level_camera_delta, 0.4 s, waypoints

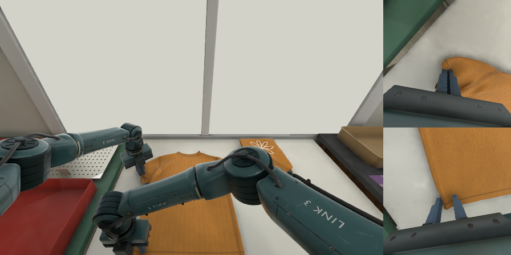R -159 564 197, 7 100 0, 100 -7 0, 26. L -214 564 476, 1 100 0, 81 -1 58, 3. Base. Head 0 35. Camera 1358, 0 57 82, 100 0 0

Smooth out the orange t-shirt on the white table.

R504502500500500498491 L500503499500500500497 B500500500
